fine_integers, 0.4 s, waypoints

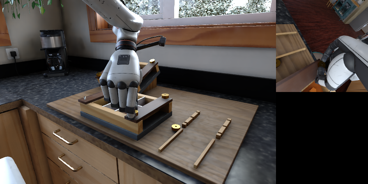R 477 -10 88, 1 -1 -100, -78 -63 0, 7, tips 25 47 154, 26 87 157, 9 62 91, -14 58 82, -31 59 74. Base. Camera 146 -382 334, 65 68 -33, 71 -70 -3
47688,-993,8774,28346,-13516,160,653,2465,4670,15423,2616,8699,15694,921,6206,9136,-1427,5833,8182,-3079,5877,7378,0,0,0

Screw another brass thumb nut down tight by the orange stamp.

47944,-949,8783,20920,-23411,37,0,2737,6751,14375,2995,6477,14444,921,6406,8936,-1427,6033,7982,-3049,5927,7195,45,3,-1
